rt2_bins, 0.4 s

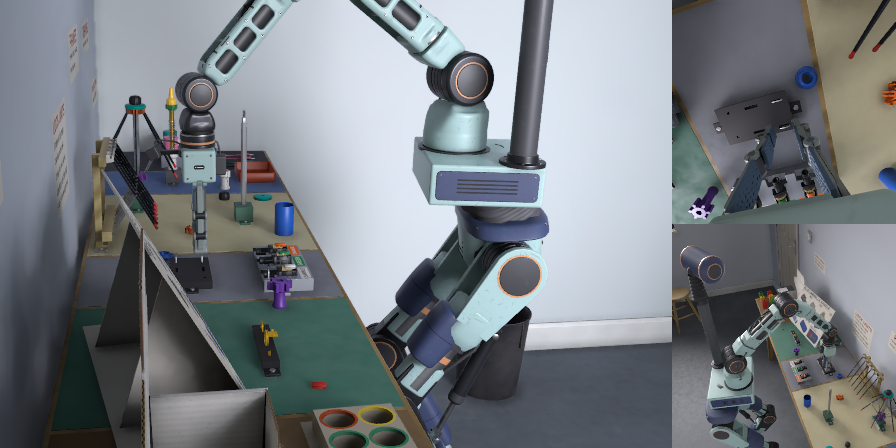R 534 175 797, -1 0 -100, 16 -99 0, 31. Base. Camera 346 1745 1322, -4 -95 -30, -100 3 4

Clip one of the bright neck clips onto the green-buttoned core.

0 129 128 126 128 128 128 198 128 128 128
